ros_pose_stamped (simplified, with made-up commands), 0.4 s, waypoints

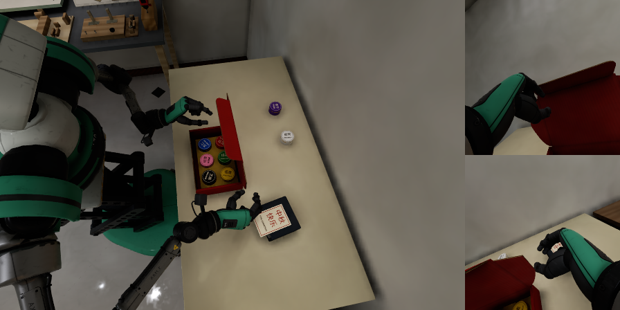R 543 -213 182, 50 69 -53, 83 -56 6, 26, tips 15 26 124, 24 67 126, 6 67 125, -10 40 66, -21 39 59. L 457 70 226, 89 -17 -43, -46 -20 -86, 14, tips 15 -27 124, 15 -68 125, 7 -43 72, -10 -40 65, -22 -40 58. Base. Camera 455 -387 854, 9 43 -90, 98 -19 1
right_pose: {position: {x: 0.5431, y: -0.2131, z: 0.1822}, orientation: {x: -0.765, y: -0.424, z: -0.438, w: 0.206}}
right_gripper: {position: 0.0259}
right_thumb: {thumb_x: 0.0147, thumb_y: 0.0264, thumb_z: 0.1244}
right_index: {index_x: 0.0236, index_y: 0.0672, index_z: 0.1255}
right_middle: {middle_x: 0.0065, middle_y: 0.0673, middle_z: 0.1252}
right_ring: {ring_x: -0.0096, ring_y: 0.0403, ring_z: 0.0656}
right_little: {little_x: -0.0215, little_y: 0.0391, little_z: 0.0594}
left_pose: {position: {x: 0.4569, y: 0.0700, z: 0.2258}, orientation: {x: -0.627, y: 0.567, z: -0.458, w: 0.276}}
left_gripper: {position: 0.0139}
left_thumb: {thumb_x: 0.0152, thumb_y: -0.0266, thumb_z: 0.1243}
left_index: {index_x: 0.0151, index_y: -0.0679, index_z: 0.1253}
left_middle: {middle_x: 0.0066, middle_y: -0.0433, middle_z: 0.0722}
left_ring: {ring_x: -0.0096, ring_y: -0.0402, ring_z: 0.0649}
left_little: {little_x: -0.0216, little_y: -0.0398, little_z: 0.0582}
base: {forward: 0.0000, left: 0.0000, turn_left: 0.000}

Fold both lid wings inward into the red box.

right_pose: {position: {x: 0.5432, y: -0.2134, z: 0.1820}, orientation: {x: -0.766, y: -0.424, z: -0.438, w: 0.206}}
right_gripper: {position: 0.0260}
right_thumb: {thumb_x: 0.0148, thumb_y: 0.0260, thumb_z: 0.1245}
right_index: {index_x: 0.0241, index_y: 0.0672, index_z: 0.1256}
right_middle: {middle_x: 0.0064, middle_y: 0.0669, middle_z: 0.1252}
right_ring: {ring_x: -0.0097, ring_y: 0.0410, ring_z: 0.0652}
right_little: {little_x: -0.0213, little_y: 0.0391, little_z: 0.0595}
left_pose: {position: {x: 0.4888, y: 0.1686, z: 0.1693}, orientation: {x: -0.712, y: 0.511, z: -0.479, w: 0.053}}
left_gripper: {position: 0.0138}
left_thumb: {thumb_x: 0.0155, thumb_y: -0.0268, thumb_z: 0.1245}
left_index: {index_x: 0.0150, index_y: -0.0678, index_z: 0.1253}
left_middle: {middle_x: 0.0066, middle_y: -0.0433, middle_z: 0.0742}
left_ring: {ring_x: -0.0096, ring_y: -0.0402, ring_z: 0.0658}
left_little: {little_x: -0.0212, little_y: -0.0388, little_z: 0.0596}
base: {forward: 0.0000, left: 0.0001, turn_left: 0.000}
